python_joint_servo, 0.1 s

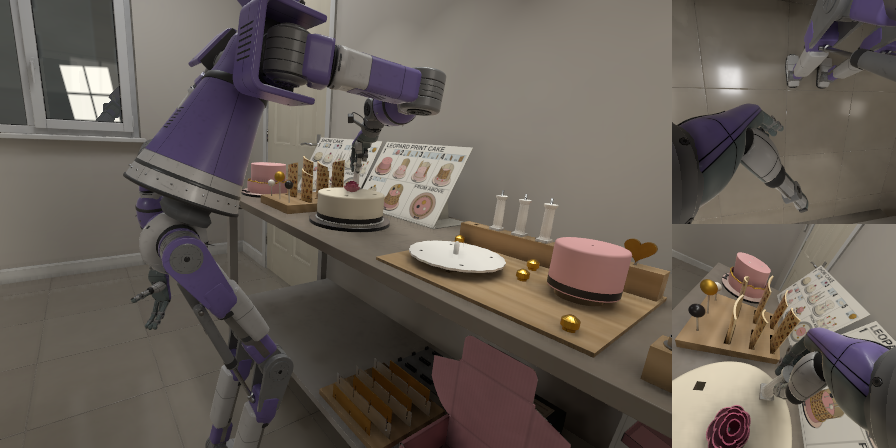R joints 105 21 -92 96 79 -49 11, 473 99 972, -5 3 -100, 40 92 1, 12, tips 15 33 124, 24 58 125, 5 62 124, -10 43 55. L joints -20 18 -2 51 65 -43 -14, -192 225 534, -69 -60 -40, -40 -14 91, 96, tips 15 12 123, 21 -106 124, 4 -106 125, -13 -107 122. Torso joints 460. Base. Camera -303 -889 1079, 56 79 -24, 82 -57 6
right.servo_j([1.833, 0.370, -1.600, 1.678, 1.377, -0.857, 0.195])
right.gripper.move(0.012)
right.move_thumb(0.015, 0.033, 0.124)
right.move_index(0.024, 0.058, 0.125)
right.move_middle(0.005, 0.062, 0.124)
right.move_ring(-0.010, 0.043, 0.055)
left.servo_j([-0.353, 0.307, -0.041, 0.888, 1.133, -0.750, -0.252])
left.gripper.move(0.096)
left.move_thumb(0.015, 0.012, 0.123)
left.move_index(0.021, -0.106, 0.124)
left.move_middle(0.004, -0.106, 0.125)
left.move_ring(-0.013, -0.107, 0.122)
torso.move(0.460)
base.move(0.000, 0.000, 0.000)

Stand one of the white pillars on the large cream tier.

right.gripper.move(0.000)
right.move_thumb(0.016, 0.038, 0.123)
right.move_index(0.023, 0.055, 0.124)
right.move_middle(0.006, 0.059, 0.124)
right.move_ring(-0.010, 0.043, 0.056)
left.servo_j([-0.352, 0.307, -0.041, 0.888, 1.133, -0.750, -0.253])
